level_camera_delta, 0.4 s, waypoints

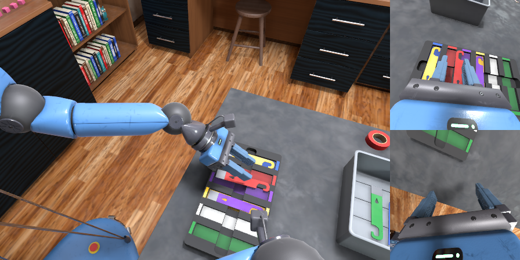R 80 492 34, 0 100 0, 98 0 17, 94. L 115 557 318, 78 56 -28, -33 0 -94, 36. Camera 616, -2 78 62, 100 3 0

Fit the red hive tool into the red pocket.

R500500500 L494499485500497500500
